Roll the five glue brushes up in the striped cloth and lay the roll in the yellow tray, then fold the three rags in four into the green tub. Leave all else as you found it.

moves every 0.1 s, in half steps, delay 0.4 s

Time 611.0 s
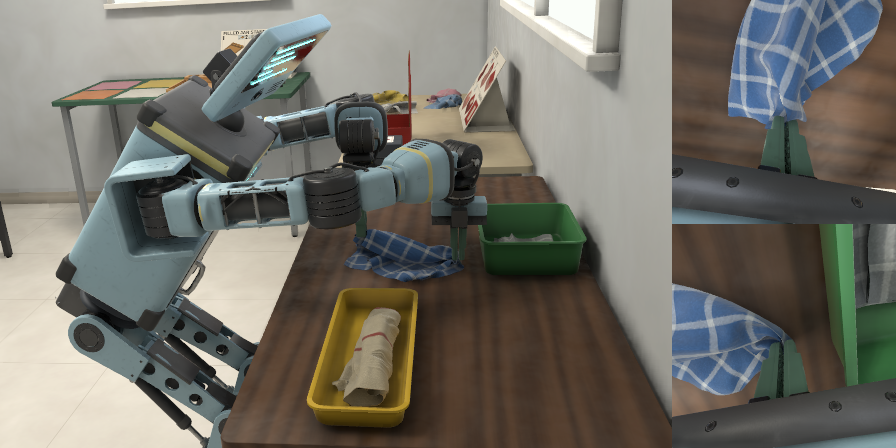C521 R556655594499600500599501488003e493603550 L505643609500600495481495402002e508595690

L517480547488506501500
L518492551488506501500
L519502553488508501500
L519510553488508501500
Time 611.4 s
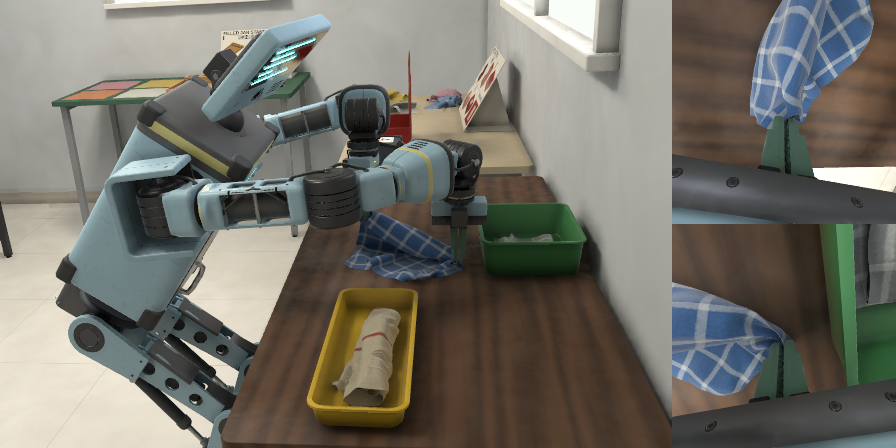C521 R556655594499600500599501488003e493603550 L508635618498599486476486404002e508593702

L519514553487508499500
L518514551487508499500
L519514553488508501500e475524570
L518516551488506501500
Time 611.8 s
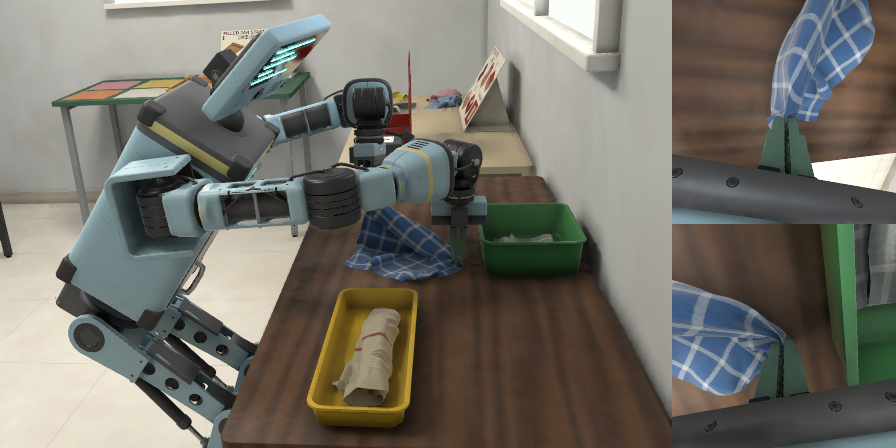C521 R556655594499600500599501488003e493603550 L512632629497597477472477407002e506597717

L518522551488506501500
L518528549487508499500
L517532547487508499500
L517534545490508500500
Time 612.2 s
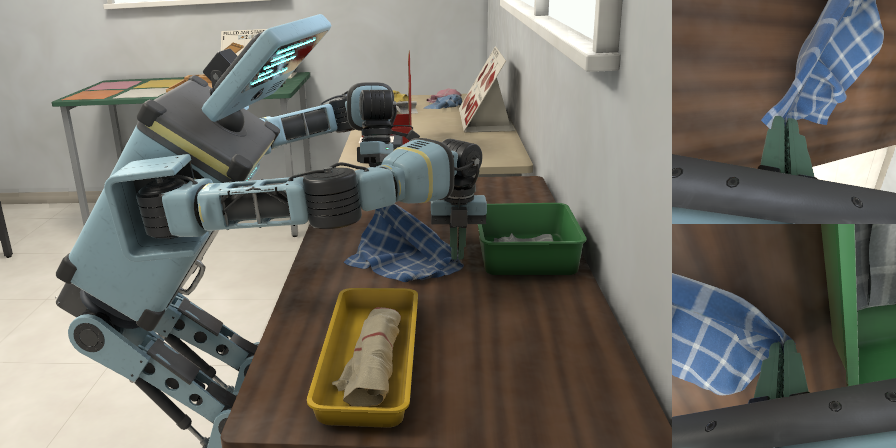C521 R556655594499600501599501489003e493602550 L517635640496594467466468412002e502603731

L517536545492508500500
L517536545492508500500
L515536548492508500500
L513532544494506499500
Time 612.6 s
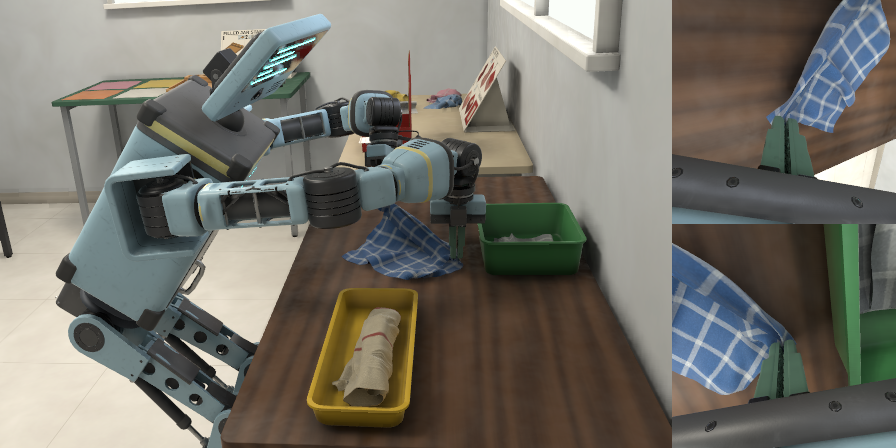C521 R555655595499600502599502490003e493602551 L521641649496590457461459418002e496610743

L509522531496504501500
L504514518500502502500
hold
R505500486
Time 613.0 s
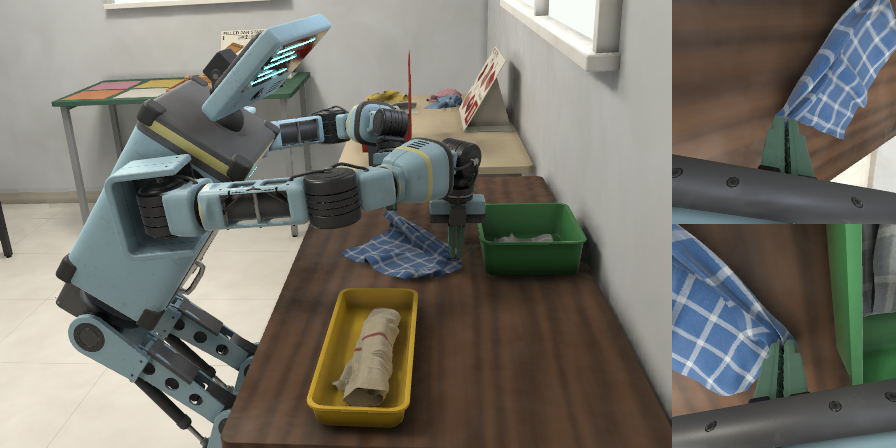C521 R555655595499600502599502489003e493603551 L525649657494586449455452424002e490617751

hold
hold
R503500495
R499498502
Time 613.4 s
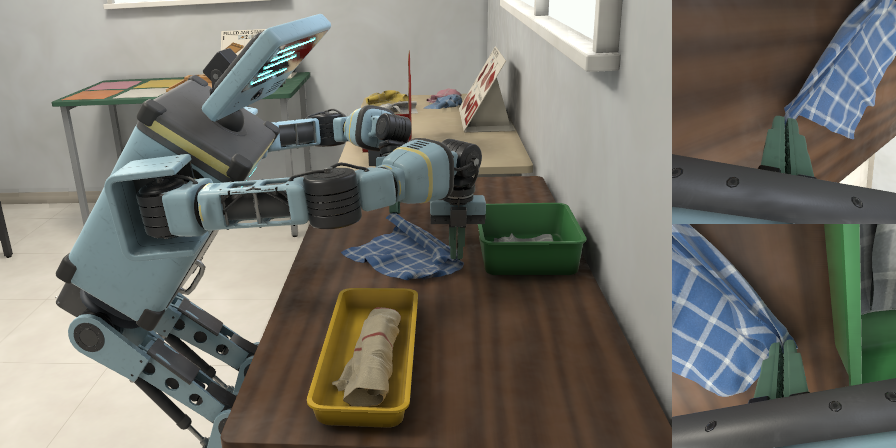C521 R555655595499600502599501489003e493603551 L527652660495584446454450427002e487619753

R498498509
R498498509
R499498504
L499500502
R500500498
hold
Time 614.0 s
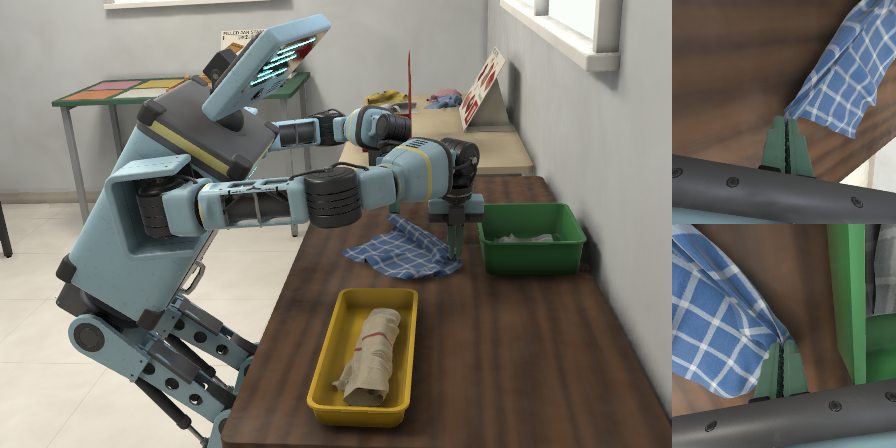C521 R555655597499600501599501489003e493602552 L527652661494584447454451426002e487619754

hold
hold
hold
R501498498500500500535
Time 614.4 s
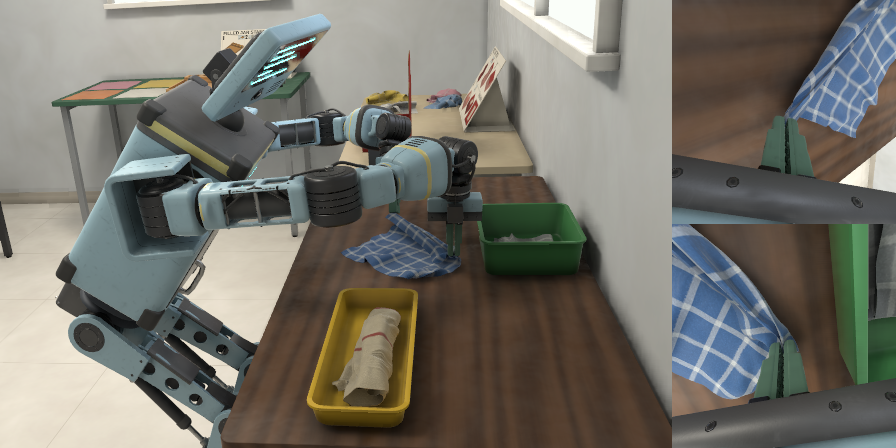C521 R554655598499600500599501489003e493602552 L527652661494585447454451426002e487619754

R497486497
R491470496498504499500
R483458498498516499500
R479454497500528500500
R474452494500534500500
R468458495500534500500
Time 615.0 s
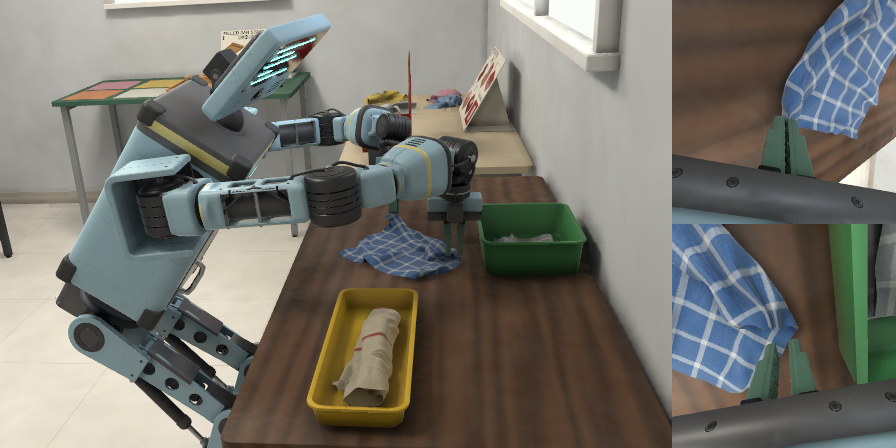C521 R554654598499600500599501488020e493602552 L527652662494585448454451426002e487619754

R466470496500534500500e486476475 Le500502500
R466482496500534500500
R466490494500536500500
R464496494500536502500
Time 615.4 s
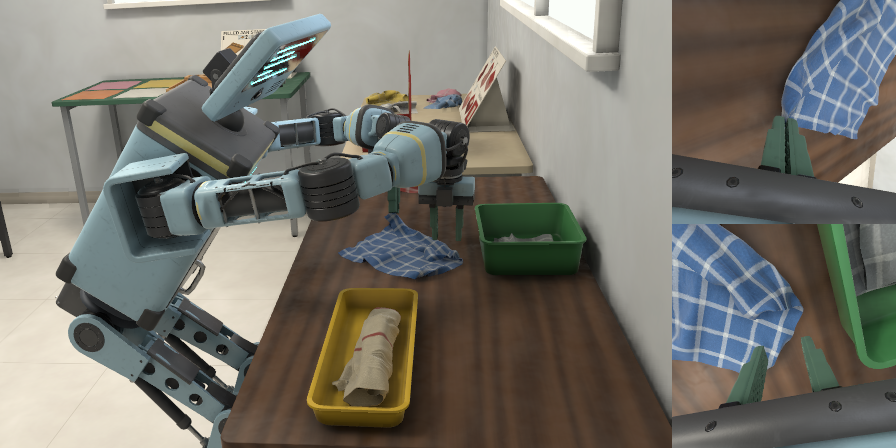C521 R550644597500600500596500471038e491597548 L527652661494585448454451426002e487619754

R462498497500536502500
R460496497500534500500
R460496495500534500500
R462496495500536502500e484488475
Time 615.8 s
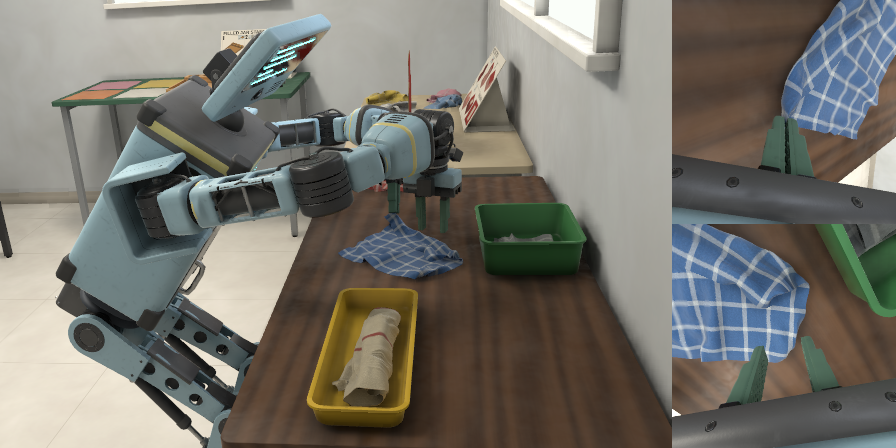C521 R542639596501600500585499447038e488593542 L527652661494585448454451426002e487619753

R462498495500536502500 Le499496502
R460498497500534500500
R460496495500534500500
R462496495500534502500
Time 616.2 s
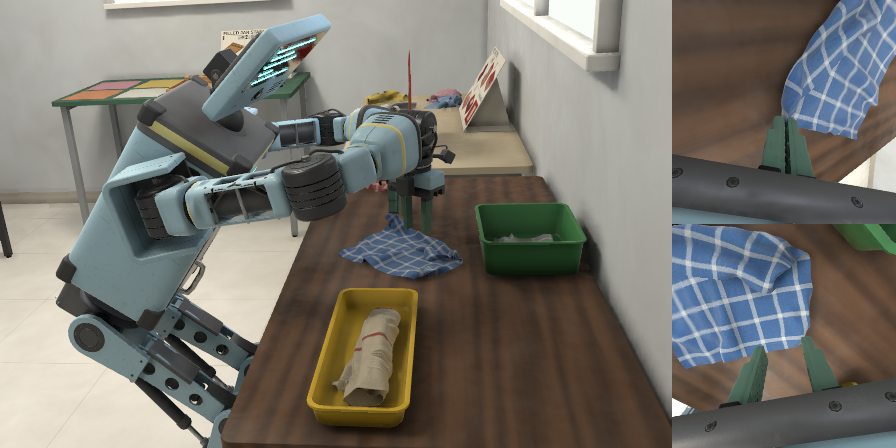C521 R534638595501600499568499427038e485592536 L527652661494585448454451426002e487619753

R463498499500536502500
R464500502500536500500
R465502508500536500500
R466506514500534502500
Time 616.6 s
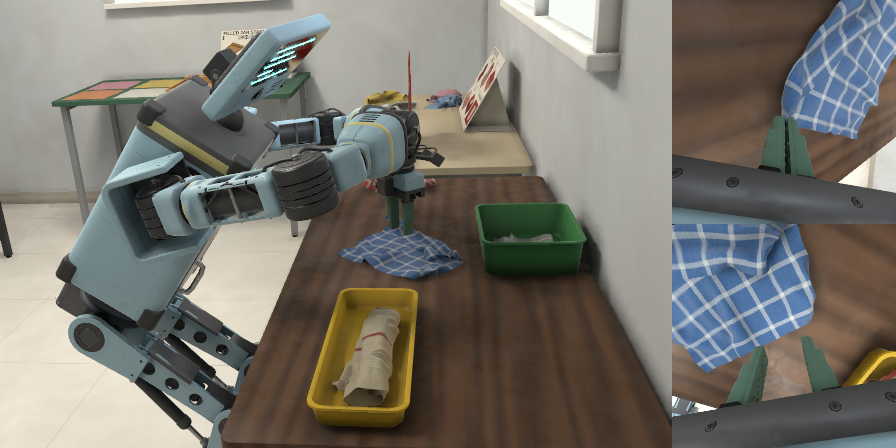C521 R525638594501600500547499412038e482590531 L526652661493585448454451426002e487618754

R468510522500534502500e499490502
R469512526500534500500
R470512530500534500500
R470514530500536500500
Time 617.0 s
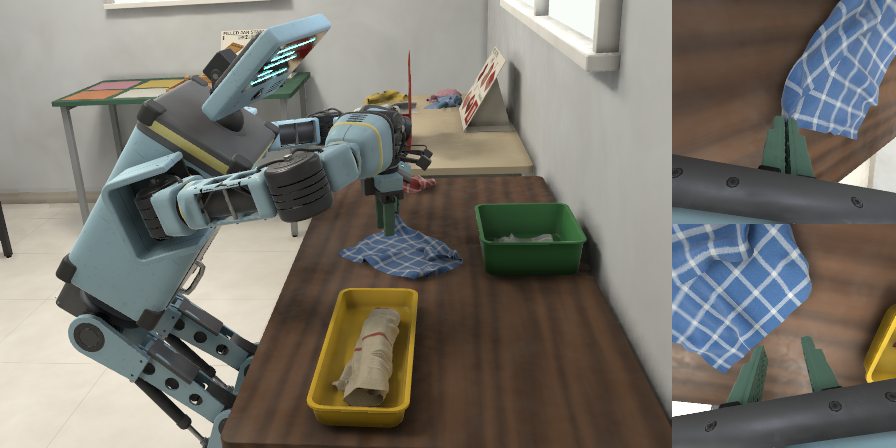C521 R517638594501600500521499402038e480589527 L526652661494585448454451426002e487618754

R472514529500536500500
R472512529500534500500
R470512532500534502500
R472512529500534502500
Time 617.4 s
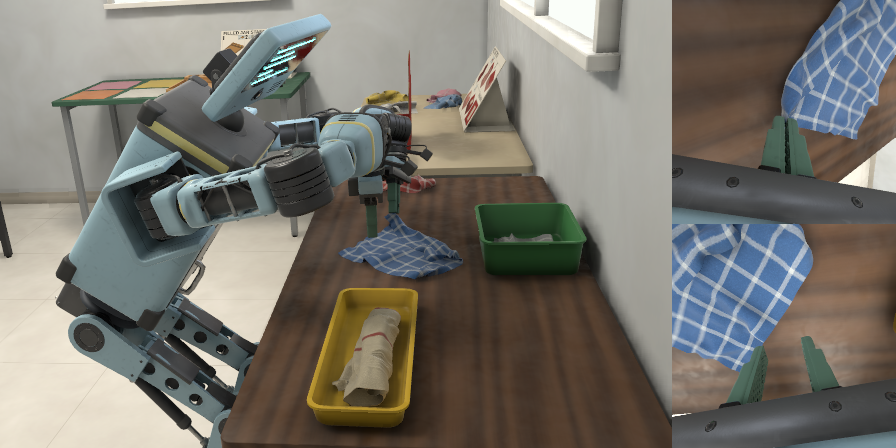C521 R511640600500600500496500400038e480587529 L526652661494585448454451426002e487618754

R477512524500528500500e506490517
R483508516502520500500e503492512 L500500500498500500500
R492504508e501498506
R497502503500504500500e500498502
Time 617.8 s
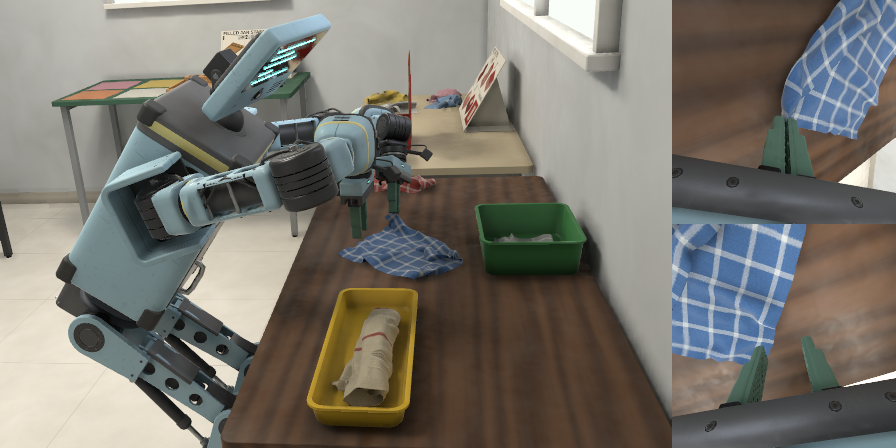C521 R504643606500600499470500405038e482587533 L526652661494585448454451426002e487618754

hold
hold
hold
hold
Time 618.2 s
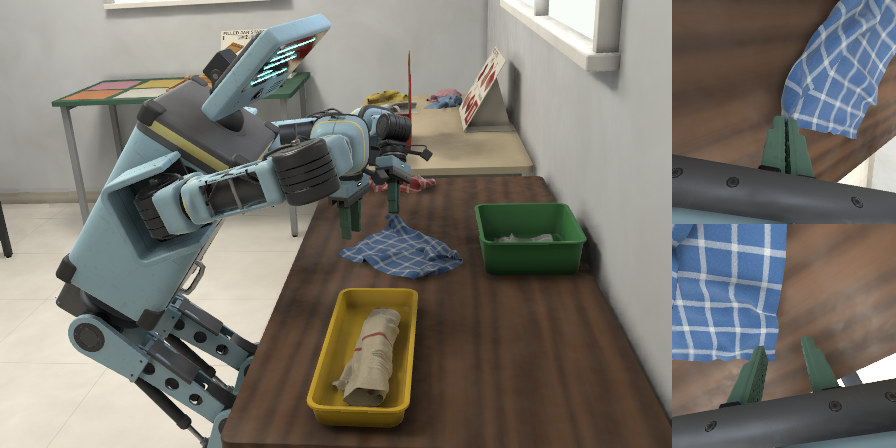C521 R500645610500600500455500411038e483585535 L526652661493585447454450426002e487619754

R508500490500492500500 L501494504500500500536
R516498480500482500500 L500484508502500500500
R524498472500474502500 L497476507506494501500
R531500468500468502500 L494472501511488504500
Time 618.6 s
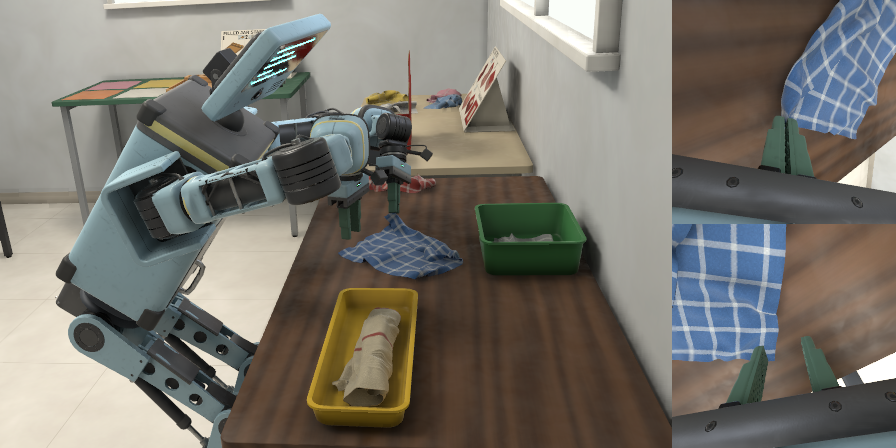C521 R500645610500600500455500411038e483585535 L527652661493585447454450426002e487618754

R533500467502466500500 L491474498516484507500
R531500468501464498500 L490476494520480506500
R530500468500464498500 L488476493520478508500
R530500468500466500500 L488476491520478508500
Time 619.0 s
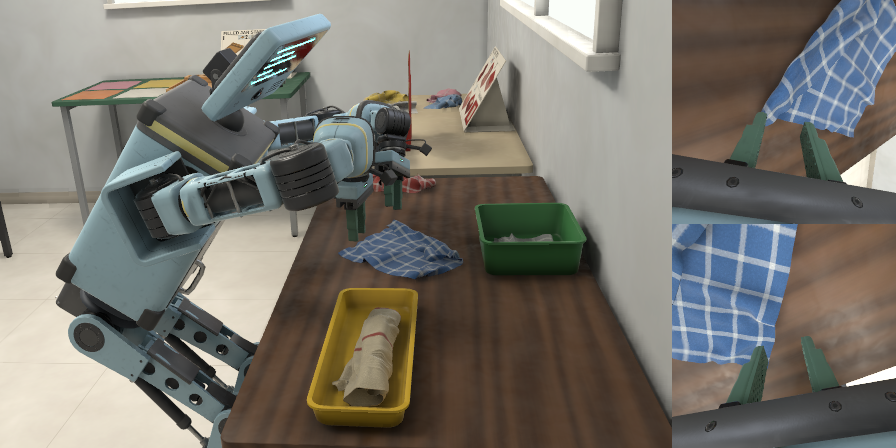C521 R504645605499600500468500405038e482587532 L526648663495586449457452424038e487617754

R530500472500466500500e496504491 L487480487520478506500e522468472
R527502477500468500500 L483484481518476506500e522470470
R523502482500472500500 L479490472514472507500e521476468
R520502487500476498500 L477498462512468505500e523476460
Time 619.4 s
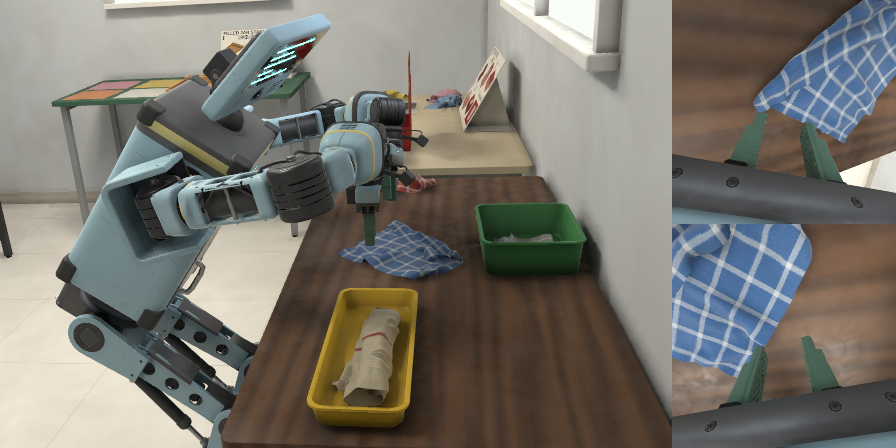C521 R511645599500600500494500400038e480590528 L524643661496592462471462412038e491612750

R518500490500478498500 L475502457512468505500
R518502490500478500500 L475504455512466505500
R518502490500478500500 L475506455512466505500
R519502491500480500500 L473504455511466504500
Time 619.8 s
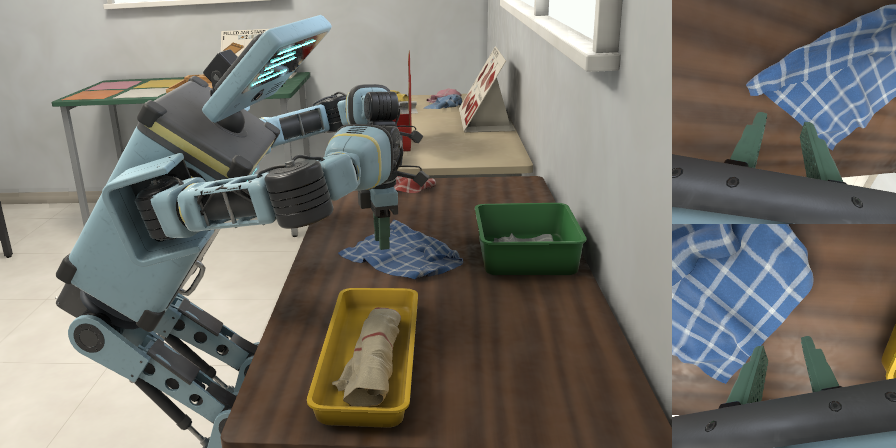C521 R517645594499600501517501401038e480592526 L520640656498596473491473404038e495606744

R517502492500480500500 L473504455511466504500
R515504492500478498500 L473504455512468505500
R515504492500478498500 L473506455512468505500
R517504492500478500500 L473508455511468504500
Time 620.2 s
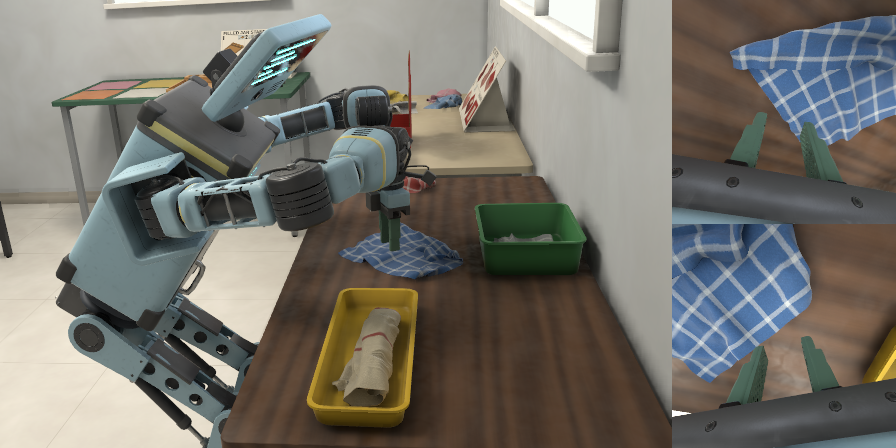C521 R521645592500600501533501406038e480593526 L514641647500598482516482403038e501602734

R519506493500478500500 L476516450509468504500e513484433
R519510493500476500500e503502503 L476522442507470503500
R519512493500476500500 L476528440506474501500
R518512496500478498500 L476532440506476501500
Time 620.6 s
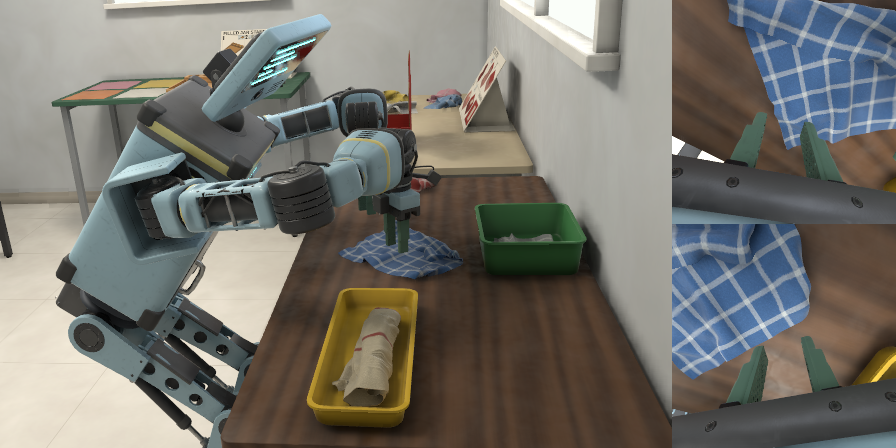C521 R524646590500600500548500412038e480594526 L508642637500600491540492409038e505598721

R514514497500482500500 L480530449506480501500
R510508498500486500500 L487520464504486499500
L494508483502492500500
L499502494
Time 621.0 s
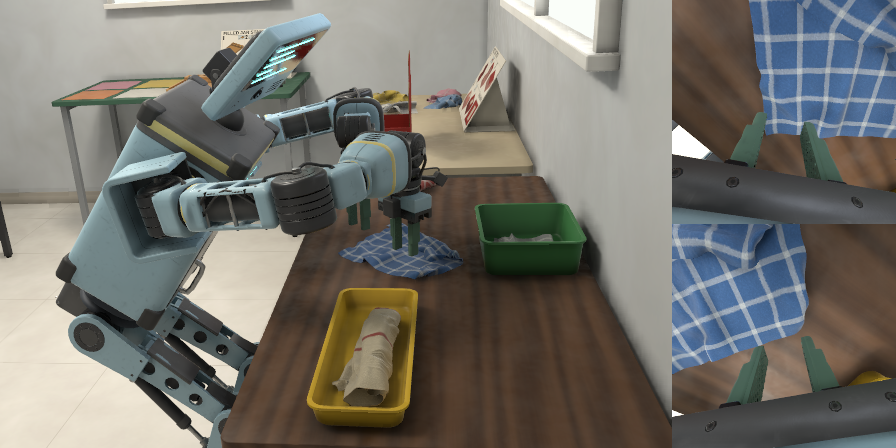C521 R528648589500600500563500422038e481595527 L503647625500600497559498419038e508595706

L500500500
hold
R500502500
R497506503500498500500 L498504500
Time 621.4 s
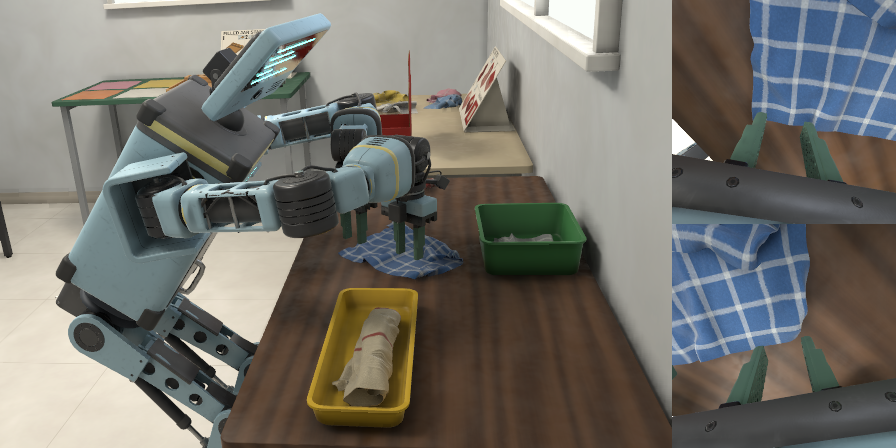C521 R530650588500600500569500428038e482597528 L501651618500600501566500425038e509597695

R494512508500494500500 L496512501500502500500
R492522510500490500500 L494518501
R491528512500488498500 L492524502498502499500
R490532511500492498500 L494528499
R493532506500496500500 L496528499500502500500
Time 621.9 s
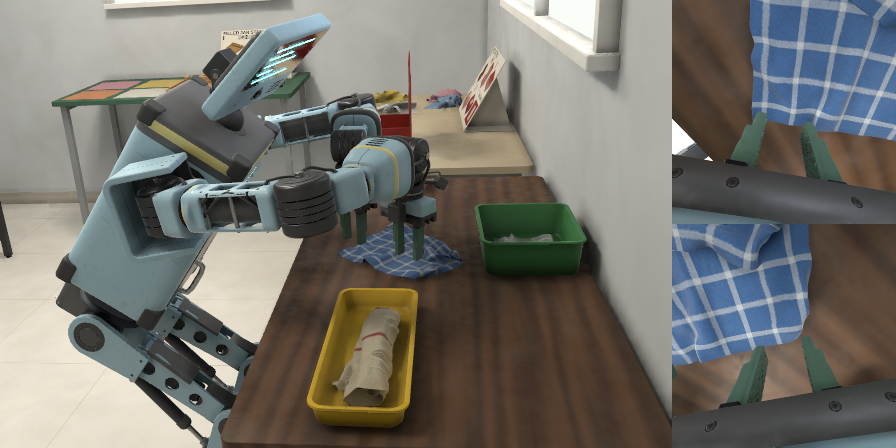C521 R529650589500600500570500428038e482597528 L501652618500600500566500425038e509597695

R497528503 L498524499
R500520500 L500518500
R500510500 L500508502
hold
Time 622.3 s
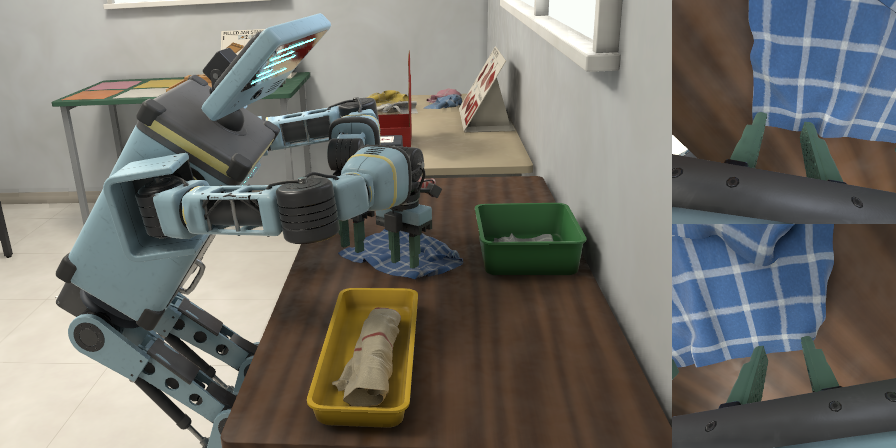C521 R527656591500600500574500433038e483600528 L499657618501600499565499424038e509600696

L500500500
hold
hold
R500502500 L500502500
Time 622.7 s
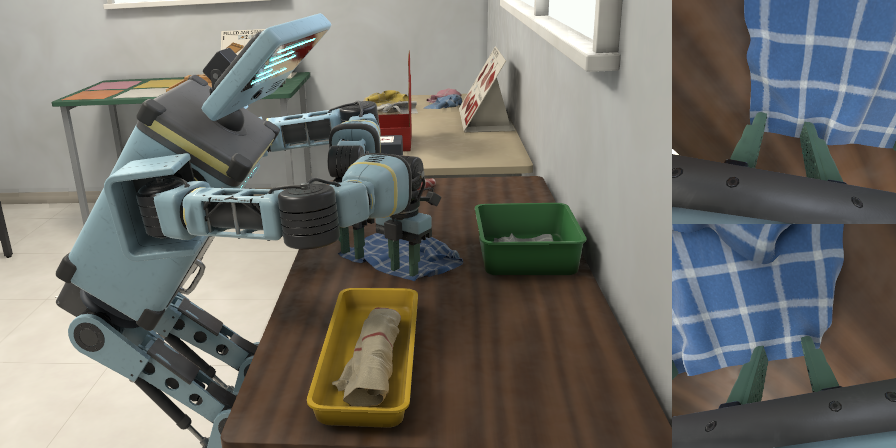C521 R527660591500600500575500433038e483602528 L499660618500600500564500424038e509602695

R500506500 L500506500
R500508500 L500508500
R500508500 L500506500
R500508500 L500506500
R500508500 L500506500
R500508500
hold
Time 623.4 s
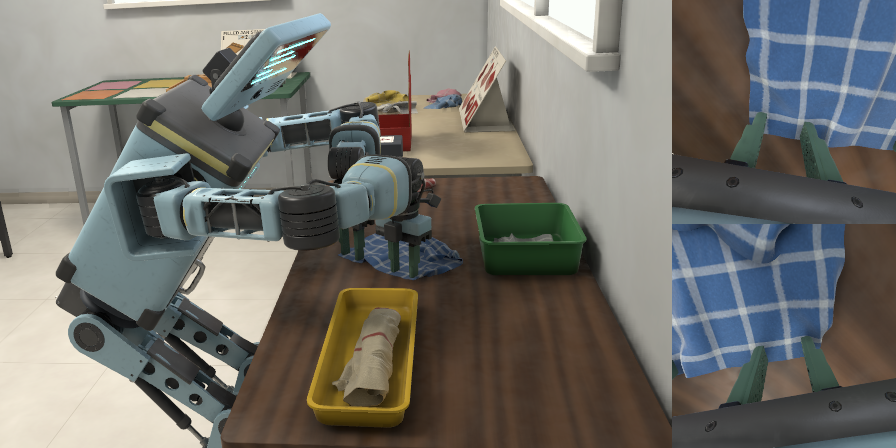C521 R527661591500600500575500433038e483603528 L499661618501600500564499424038e509603695

hold
R500508500500500502493 L500506498500500500493
R500508502
R499508502500500502493 L501506498
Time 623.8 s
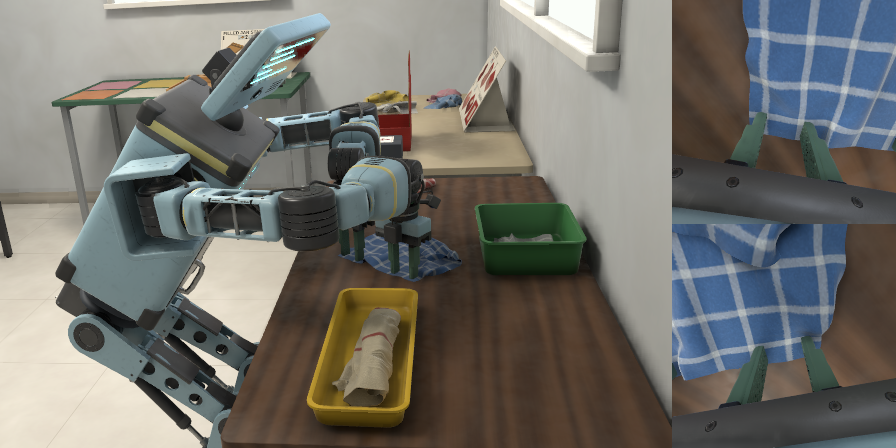C521 R527662591501600500575499433038e483603528 L499661618501600500564499424038e509603695

R497508503 L503506497498500500493
R497508503500498502493
L504508499500500500493
R499508502502500501493
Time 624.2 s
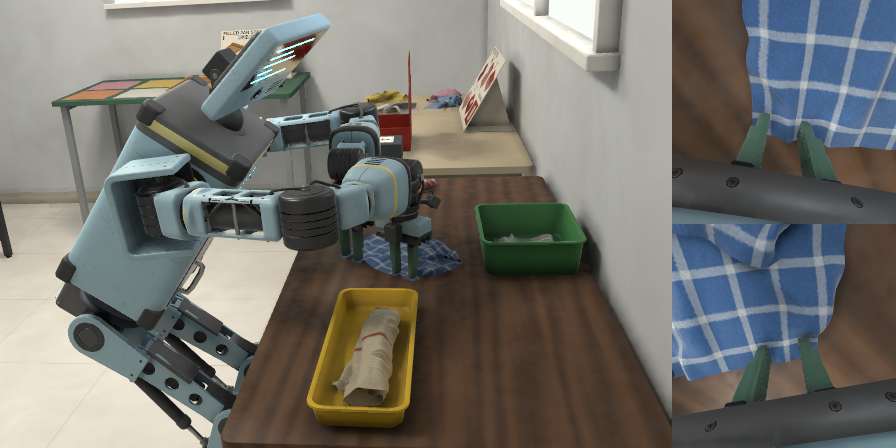C521 R527662591501600500574499433025e483603528 L499661618501600500564500424031e509603695

R498508500 L502506500500500500493
R498508500500500502496
L502506500500500500496
R500508500500500502497
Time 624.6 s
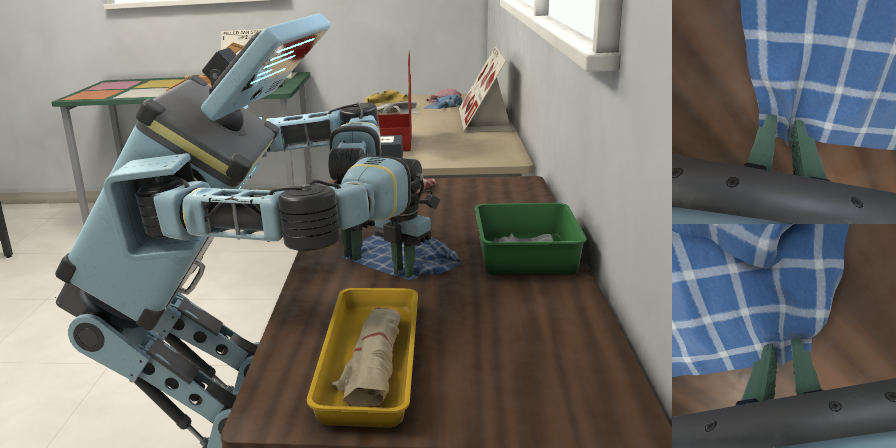C521 R527662592501600499575499434012e483603528 L499661618500600500564500423018e509603695

L499506502500500500497
R501508498500500500500
hold
hold
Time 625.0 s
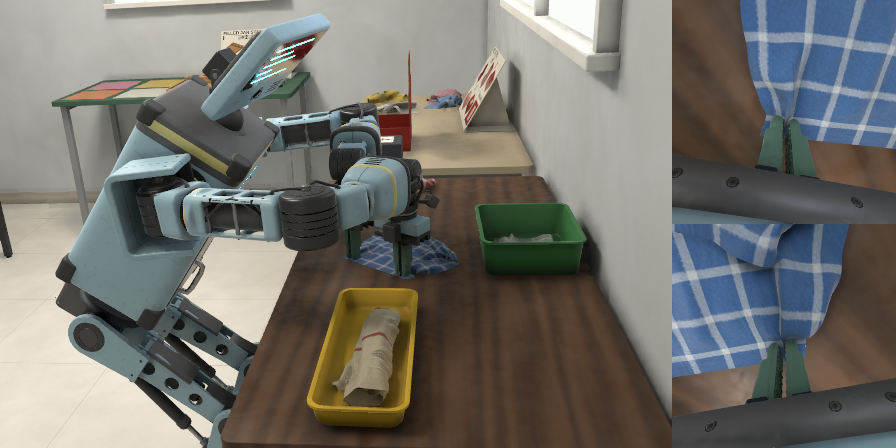C521 R527662592500600500575500434002e483603528 L500661618501600499564499423006e509603695

R503494497500504502504 L501494504500498502500
R502480500501508504500 L506478507500498500504
R505458503503510503500 L511458510
R506444507503512503500 L513444513498500499500
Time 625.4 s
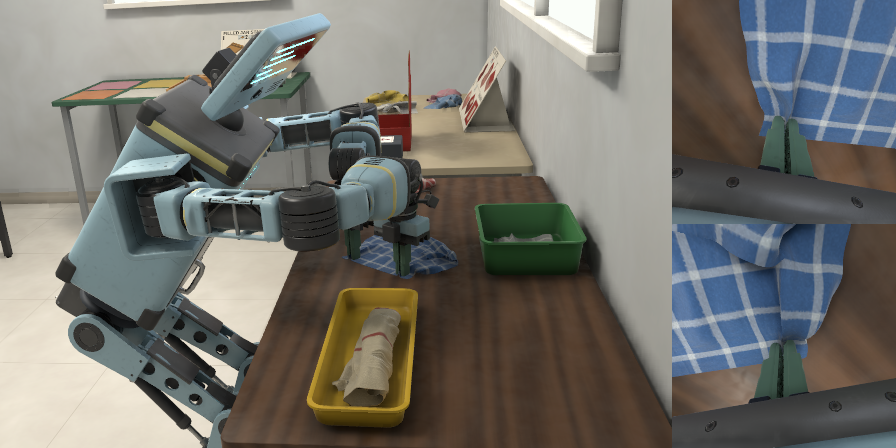C521 R526662592500600500575500434002e483603528 L500661617501600499565498424002e509603695

R508438508503514503500 L518440516498502499500
R511442510503514503500 L523442519498506499500
R513442511503512503500 L523442519497508497500
R511442512503512503500e504468518 L523442519497508497500e499486515
